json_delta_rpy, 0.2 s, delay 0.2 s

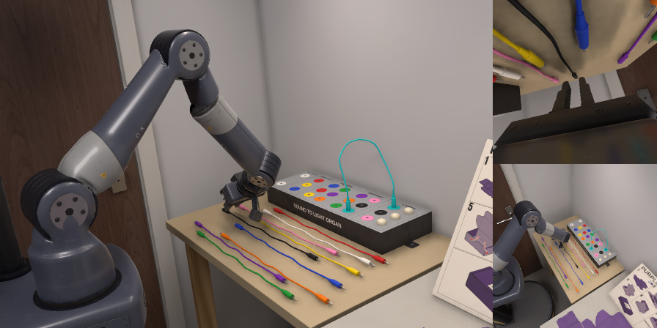R 485 278 37, -13 78 -62, -99 -16 0, 19. Base. Camera 61 -956 554, 34 89 -30, 91 -39 -11

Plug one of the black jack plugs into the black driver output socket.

{"arm": {"position": {"x": -2.3, "y": 15.3, "z": -5.8}, "grip": 0.15}}
